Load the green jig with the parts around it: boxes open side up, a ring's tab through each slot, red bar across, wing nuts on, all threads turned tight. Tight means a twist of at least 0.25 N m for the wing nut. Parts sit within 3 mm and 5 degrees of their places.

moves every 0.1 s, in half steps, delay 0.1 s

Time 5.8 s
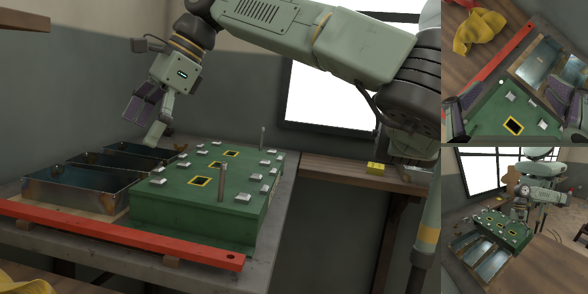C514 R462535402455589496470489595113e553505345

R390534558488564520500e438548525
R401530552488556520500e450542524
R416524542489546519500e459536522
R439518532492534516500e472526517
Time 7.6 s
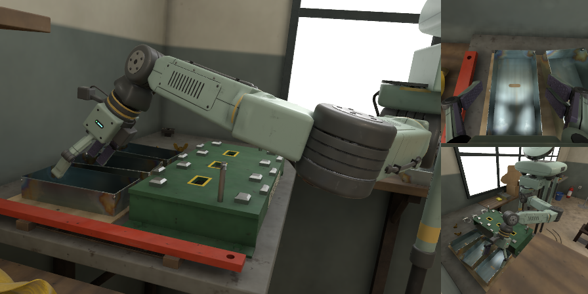C514 R435560416443581514523500597113e539524351

R502544499
R500528500
R500514500
R501506502
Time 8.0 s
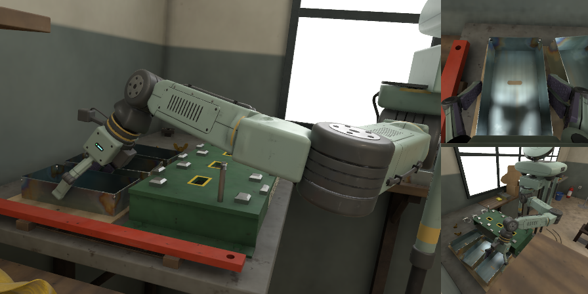C514 R435567416443581514523500597113e539528351

hold
R500500500500500500471
hold
hold
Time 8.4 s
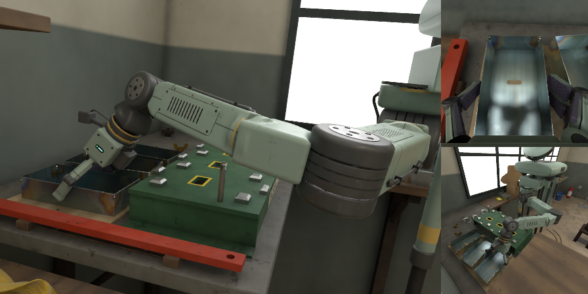C514 R435568416443581514523500597110e539528351

hold
hold
hold
hold
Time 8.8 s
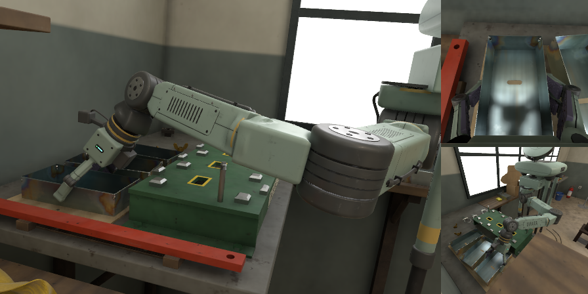C514 R435568416443581514523500597100e539528351

hold
hold
hold
R500482500
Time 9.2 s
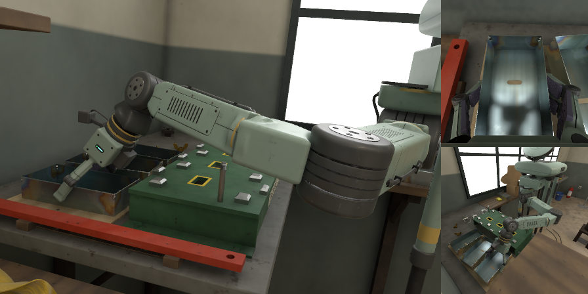C514 R435568416443581514523500597100e539528351

R500460500
R500428500
R507406499e500448503
R534404499e517444492
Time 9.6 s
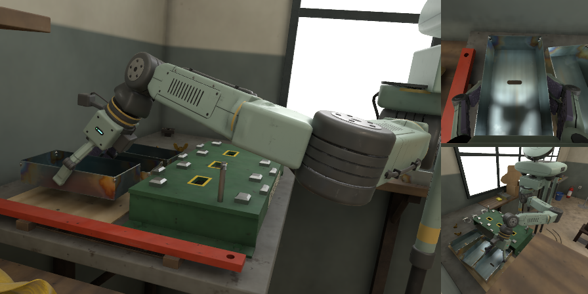C514 R435557416443581514523500597100e539525351

R563420496500502500500e536462477
R588450495e553478467
R605472495500502500500e566486458
R613488496e572500456
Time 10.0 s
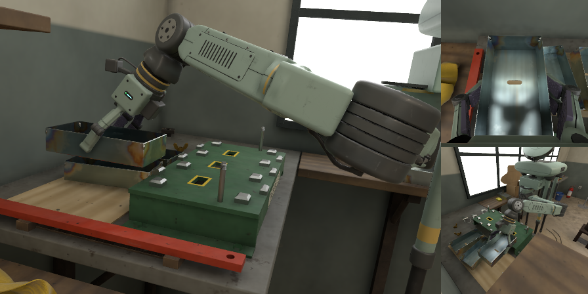C514 R450542415443581514524500597100e546516347

R615490494502502499500e573504461
R615492494500504497500e576504464
R612490494e575502469
R610490495e576500474
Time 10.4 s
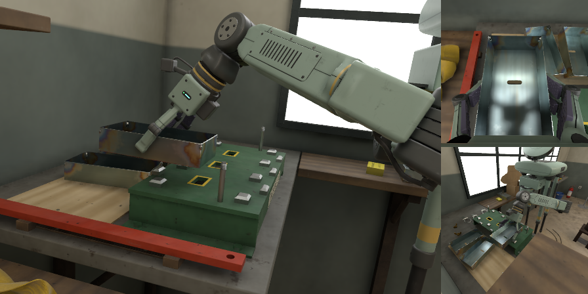C514 R478540414443581515526500597100e567516336

R608490495500502500500e577506478
R583494496e559510485
R556496497500502497500e538508491
R529498498e522500496
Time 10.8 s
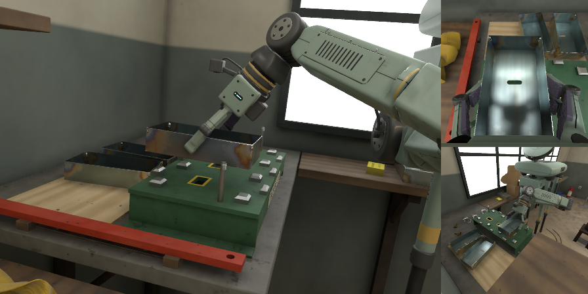C514 R496538413443580516527501596100e578517333

hold
hold
hold
hold
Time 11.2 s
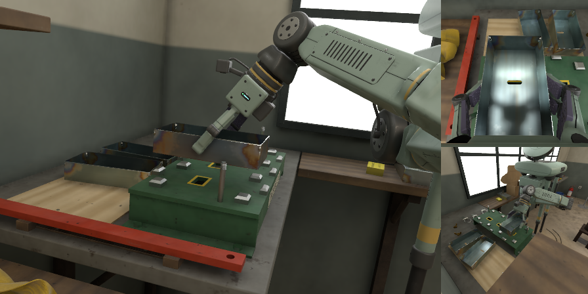C514 R498538413444581516528500596100e581517332

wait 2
R503524500501500502500
R503548500501500504500
R501548502
R503540500
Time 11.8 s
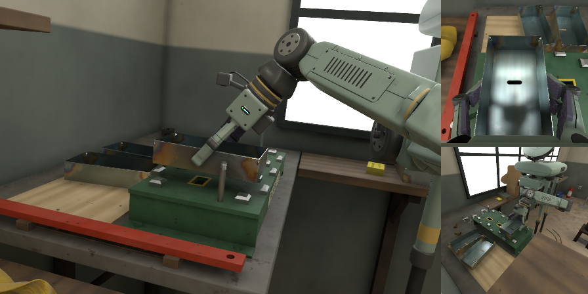C514 R498545413442580516528500596100e582521332

R502532499
R502526499e509508498
R502512499e504500499
hold
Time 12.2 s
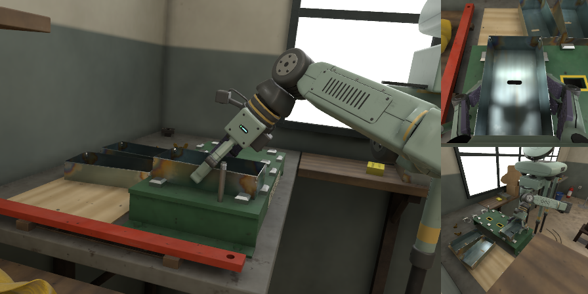C514 R498552413442580516527500596100e584526331

hold
hold
R500500500500500500513
hold
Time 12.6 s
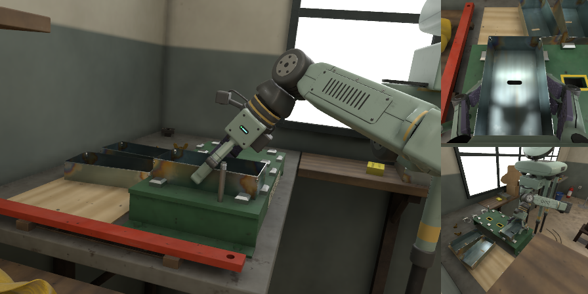C514 R498552413442580516527500596100e584526331

hold
hold
hold
hold
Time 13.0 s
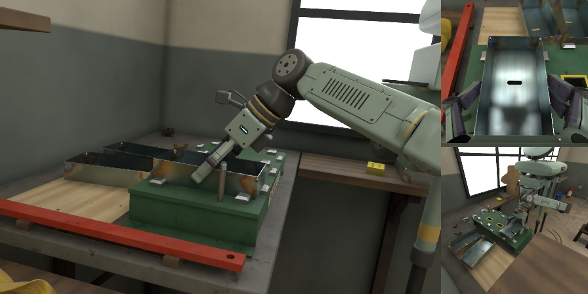C514 R498552413442580516527500596113e584526331

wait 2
R498472501
R495444506
R477434533
R456444564500500497500e408428528
